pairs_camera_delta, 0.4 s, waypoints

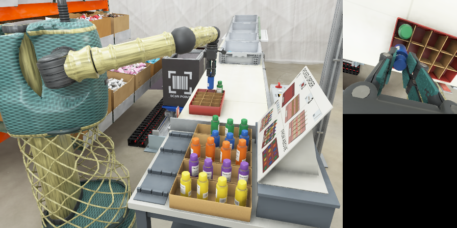R 245 -255 1655, 2 91 41, -26 40 -88, 23. Base. Camera 631, -2 -91 -41

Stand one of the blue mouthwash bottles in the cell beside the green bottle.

position x=+2 y=+3 z=+4 rotation rx=+0.2 ry=+0.1 rz=-0.2 grip=-23
